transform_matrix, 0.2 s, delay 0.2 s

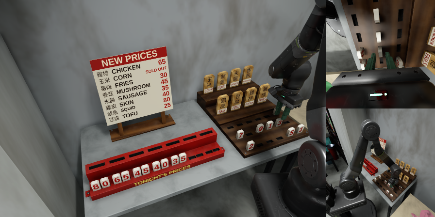R 458 -76 54, 0 0 -100, 93 36 0, 28. Base. Camera -294 399 685, 79 5 -61, 3 -100 -5
matrix: -0.358 0.934 -0.004 0.458 0.934 0.358 0.003 -0.076 0.004 -0.003 -1.000 0.054; gripper: 0.028
base: 0.000 0.000 0.000

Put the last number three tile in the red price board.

matrix: -0.358 0.934 -0.002 0.460 0.934 0.358 -0.002 -0.079 -0.001 -0.002 -1.000 0.053
